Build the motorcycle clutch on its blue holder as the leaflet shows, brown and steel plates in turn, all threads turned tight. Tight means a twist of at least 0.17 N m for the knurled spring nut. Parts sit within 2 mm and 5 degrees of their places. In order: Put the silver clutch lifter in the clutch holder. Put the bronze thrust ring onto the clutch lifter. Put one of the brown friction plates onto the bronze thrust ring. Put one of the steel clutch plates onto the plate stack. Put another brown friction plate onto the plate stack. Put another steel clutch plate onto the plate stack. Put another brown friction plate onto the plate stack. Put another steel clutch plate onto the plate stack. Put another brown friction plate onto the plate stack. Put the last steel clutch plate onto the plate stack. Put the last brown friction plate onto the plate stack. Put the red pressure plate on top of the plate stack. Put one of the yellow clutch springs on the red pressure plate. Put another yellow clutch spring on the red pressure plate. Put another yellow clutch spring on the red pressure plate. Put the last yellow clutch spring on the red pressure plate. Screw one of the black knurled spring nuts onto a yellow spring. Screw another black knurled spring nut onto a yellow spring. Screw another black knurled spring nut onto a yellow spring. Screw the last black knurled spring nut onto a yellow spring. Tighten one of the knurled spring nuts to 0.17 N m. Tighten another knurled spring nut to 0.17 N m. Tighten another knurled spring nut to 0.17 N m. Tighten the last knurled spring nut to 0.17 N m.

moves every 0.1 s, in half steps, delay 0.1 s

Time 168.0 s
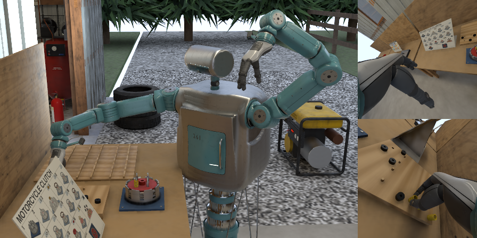C516 R378684645500600500490500401003t515535625i515561626m507544567e416633729 L557573601500600500563500578096t515512623i521394624m504394625e631567631

R501454498
R504446498m500501497
R521450497
R548460493
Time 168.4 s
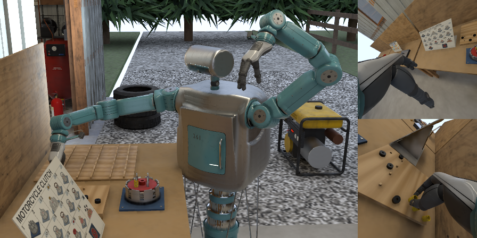C516 R378676644500600500490500401003t515535625i515561626m507544564e415630730 L557573601500600500563500578096t515512623i521394624m504394625e631567631

R573472488e496482524
R592478484
R600482482
R603484482
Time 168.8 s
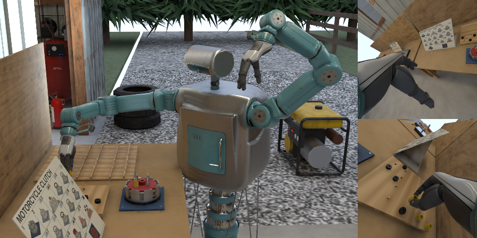C516 R392669642500600500490499401003t515535625i515561626m507545563e415626734 L557573601500600500563500578096t515512623i521394624m504394625e631567631

R603482482
R605482483501498498500
R605482483
R603484482e500492474
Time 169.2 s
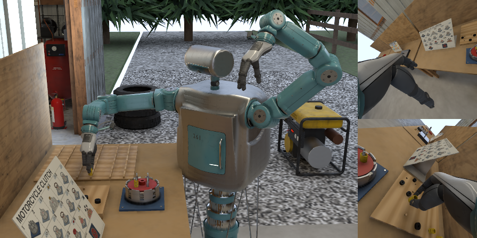C516 R414665638500600500490500400003t515535625i515561626m507545563e415625734 L557573601500600500563500578096t515512623i521394624m504394625e631567631

R601484480e501488465
R603486482
R603488482
R605492483
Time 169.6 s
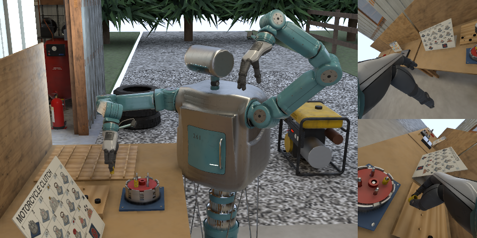C516 R436662635500600500491500400003t515535625i515561626m507545563e415624727 L557573601500600500563500578096t515512623i521394624m504394625e631567631

R603494482500498500500
R600498482
R586500485e519494438
R568502487
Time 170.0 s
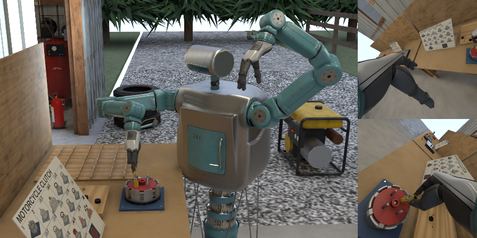C516 R458661631500600500491500400003t515535625i515561626m507545563e417624714 L557573601500600500563500578096t515512623i521394624m504394625e631567631

R543500493
R520502499
R504500501
hold
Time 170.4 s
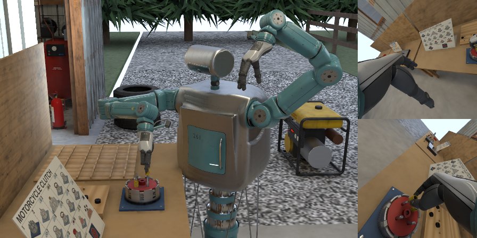C516 R468661629500600500491500400003t515535625i515561626m507545563e420623707 L557573601500600500563500578096t515512623i521394624m504394625e631567631

hold
R500512500498500499500
R499524502496500499500
R501530503496500499500
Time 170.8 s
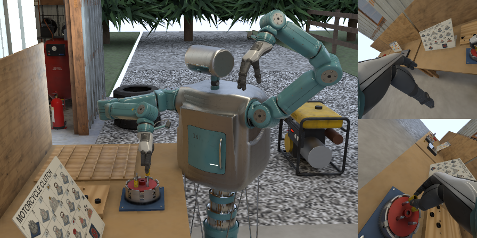C516 R468663629500600499491499400003t515535625i515561626m507545563e420624707 L557573601500600500563500578096t515512623i521394624m504394625e631567631

R499528502
R500530500
R500534500
R500534500
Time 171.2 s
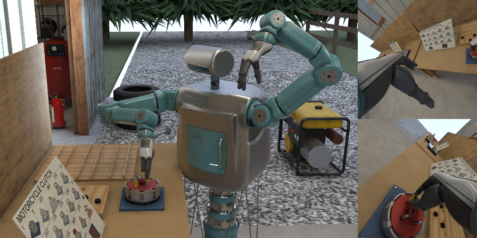C516 R468669629500600498491498400003t515535625i515561626m507545563e420628709 L557573601500600500563500578096t515512623i521394624m504394625e631567631

R500528500
R500516500
hold
hold
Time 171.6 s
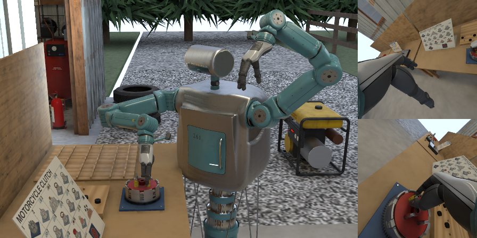C516 R468674629500600498491498400003t515535625i515561626m507545563e420631709 L557573601500600500563500578096t515512623i521394624m504394625e631567631

Rt501506498i501493498
Rt500502499i500498499
Rt500499500i500501500
Rt500499500i500502500
Rt500498500i500502500
Rt500498500i500502500
Rt500498500
